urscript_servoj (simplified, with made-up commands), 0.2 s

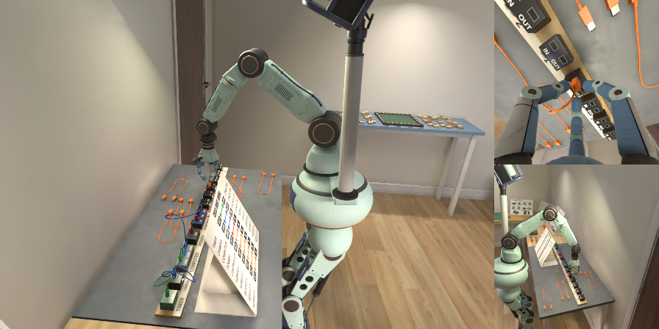R joints 15 43 103 2 31 44, 468 -131 88, -3 0 -100, 49 -87 -2, 25, tips 0 -21 146, 17 10 147, -17 10 147. Torso joints 313. Base. Camera 200 1372 843, 6 -91 -41, -100 -8 4
servoj([0.2631, 0.7559, 1.7982, 0.0373, 0.5347, 0.7657])
rq_move(211)
set_thumb([0.000, -0.021, 0.146])
set_index([0.017, 0.010, 0.147])
set_middle([-0.017, 0.010, 0.147])
set_torso([0.313])
set_base([0.000, 0.000, 0.0000])

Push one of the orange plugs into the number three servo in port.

servoj([0.2671, 0.7434, 1.8239, 0.0579, 0.4926, 0.7433])
set_index([0.017, 0.010, 0.146])
set_base([0.000, 0.000, 0.0001])
